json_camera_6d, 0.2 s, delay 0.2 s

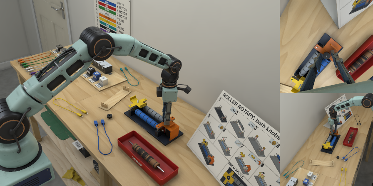R 121 115 1252, -2 83 56, 8 56 -83, 37. Base. Camera 888, 2 -83 -56
{"arm": {"position": [0.121, 0.115, 1.252], "rotation": [0.997, -0.031, 0.073, 0.078, 0.560, -0.825], "gripper": 0.037}, "base": [0.000, 0.000, 0.000]}

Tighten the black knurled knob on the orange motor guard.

{"arm": {"position": [0.121, 0.115, 1.252], "rotation": [0.598, -0.440, 0.670, 0.801, 0.349, -0.485], "gripper": 0.037}, "base": [0.000, 0.000, 0.000]}
